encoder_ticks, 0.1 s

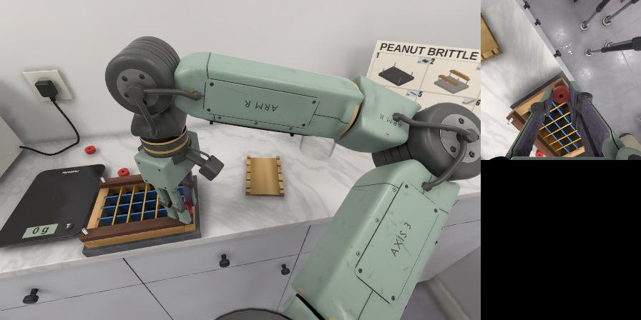R joints 40 107 -57 131 -55 101 -155, 473 154 100, 0 0 -100, -96 26 0, 25. Torso joints 614. Base. Head 9 43. Camera 238 12 449, 73 11 -68, 15 -99 0
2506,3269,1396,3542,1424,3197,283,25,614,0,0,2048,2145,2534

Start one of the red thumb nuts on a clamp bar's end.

2505,3262,1385,3549,1417,3192,284,0,614,0,0,2048,2145,2534
